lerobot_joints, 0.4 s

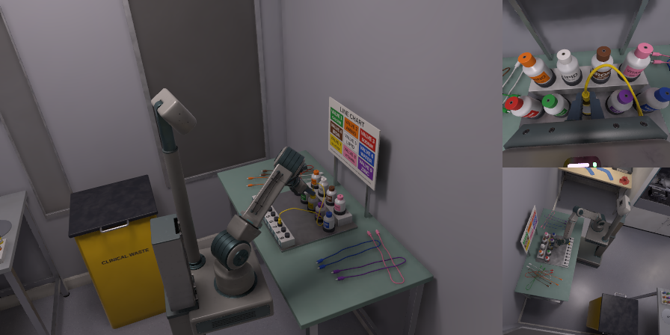R joints -24 52 41 99 77 -55 -61, 537 443 124, 70 8 -71, 11 -99 0, 13. Torso joints 582. Base. Camera -49 -1080 1295, 16 83 -53, 97 -24 -9
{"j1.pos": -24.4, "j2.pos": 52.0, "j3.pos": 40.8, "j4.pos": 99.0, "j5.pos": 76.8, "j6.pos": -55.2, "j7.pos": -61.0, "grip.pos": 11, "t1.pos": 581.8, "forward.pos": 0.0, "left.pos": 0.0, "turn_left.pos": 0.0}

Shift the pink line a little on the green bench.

{"j1.pos": -24.4, "j2.pos": 51.7, "j3.pos": 41.0, "j4.pos": 99.3, "j5.pos": 77.0, "j6.pos": -55.3, "j7.pos": -61.0, "grip.pos": 25, "t1.pos": 582.2, "forward.pos": 0.0, "left.pos": 0.0, "turn_left.pos": 0.0}
